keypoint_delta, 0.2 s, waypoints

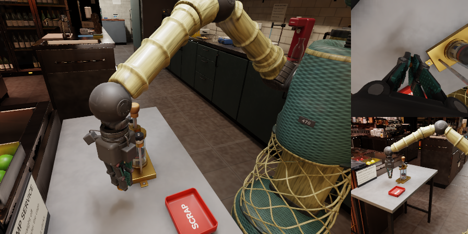R -134 410 382, -1 100 1, 51 0 86, 7. Base. Camera 496, 1 48 87, 100 -3 0

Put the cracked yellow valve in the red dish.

R549500488505501505498501492 B500500500
